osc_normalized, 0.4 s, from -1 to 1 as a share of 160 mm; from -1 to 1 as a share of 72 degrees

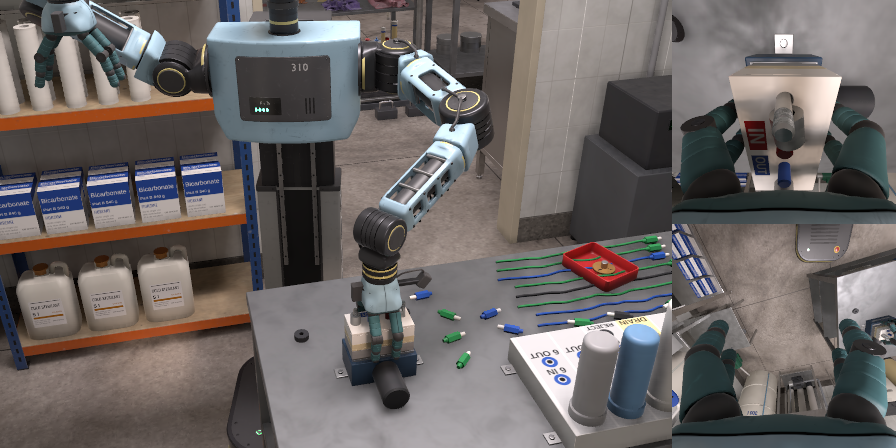R 363 -331 490, 0 0 -100, 0 100 0, 112, tips 19 -66 131, 19 66 131, -19 66 131, -19 -66 131. L 559 194 69, 0 0 -100, 97 25 0, 70, tips 19 43 131, 19 -43 131, -19 -43 131, -19 43 131. Base. Camera 1599 171 908, -86 -4 -50, -3 100 -2

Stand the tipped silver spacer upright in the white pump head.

[0.000, 0.000, 0.000, 0.000, 0.000, 0.000, -1.00, 0.000, 0.000, 0.000, 0.000, 0.000, 0.000, 0.000, 0.000, 0.000, 0.000, 0.000, 0.000, 0.003, 0.004, 0.280, 0.000, 0.000, 0.000, -0.32, 0.000, 0.014, 0.000, 0.000, -0.009, 0.000, 0.000, -0.010, 0.000, 0.000, 0.010, 0.000, 0.000, 0.000, 0.000]
